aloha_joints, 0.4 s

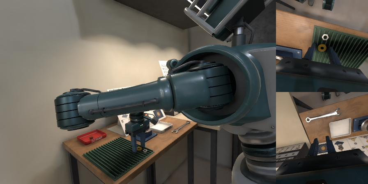R joints 103 57 -90 113 101 -98 56, 408 -242 1070, 0 -1 -100, -1 100 -1, 26. L joints 80 44 -95 121 78 -84 79, 367 142 903, 0 0 -100, -2 100 0, 44. Torso joints 416. Base. Camera -59 558 1227, 70 -71 -13, -72 -70 -6
[1.401, 0.761, -1.659, 2.104, 1.355, -1.459, 1.376, 0.40, 1.804, 0.994, -1.564, 1.974, 1.766, -1.717, 0.979, 0.24, 0.416, 0.000, 0.000, 0.000]

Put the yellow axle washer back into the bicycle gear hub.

[1.398, 0.761, -1.660, 2.101, 1.353, -1.456, 1.374, 0.16, 1.804, 0.994, -1.564, 1.974, 1.766, -1.717, 0.979, 0.24, 0.416, 0.000, 0.000, 0.000]
